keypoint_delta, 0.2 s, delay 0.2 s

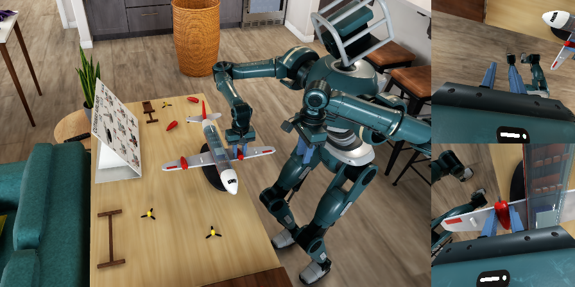R 103 954 1091, 2 100 0, -97 2 -25, 26. L 263 692 786, -1 100 0, -25 0 97, 29. Base. Camera 1069, 0 64 77, 100 -1 0

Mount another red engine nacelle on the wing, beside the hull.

R500501500514500504485500496 L500500500 B500500500
